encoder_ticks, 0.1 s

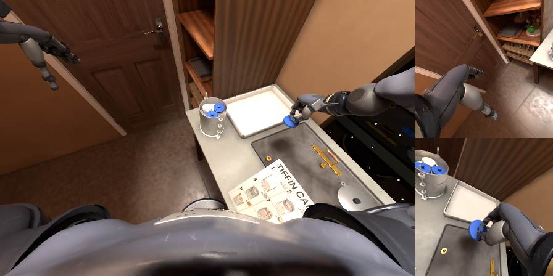R joints -26 146 -15 128 162 13 -24, 455 -337 1061, 1 3 -100, 99 13 1, 3, tips 15 34 124, 16 57 126, 7 45 62, -10 43 56, -22 42 51. L joints 63 78 -30 113 78 -91 28, 480 401 1242, 0 0 -100, -100 0 0, 96, tips 15 12 123, 21 -106 124, 4 -106 125, -13 -107 122, -28 -104 102. Torso joints 789. Base. Camera 118 0 1484, 51 0 -86, 0 -100 0
1754,3714,1878,3501,3896,2194,1773,3,15,34,124,16,57,126,7,45,62,-10,43,56,-22,42,51,2760,2932,1706,3328,2938,1016,2370,96,15,12,123,21,-106,124,4,-106,125,-13,-107,122,-28,-104,102,789,0,0,2048

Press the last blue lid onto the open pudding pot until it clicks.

1790,3703,1863,3497,3879,2159,1768,0,16,43,120,17,47,122,7,45,62,-10,43,56,-21,42,51,2760,2932,1706,3329,2938,1016,2370,96,15,12,123,21,-106,124,4,-106,125,-13,-107,122,-28,-104,102,789,0,0,2048
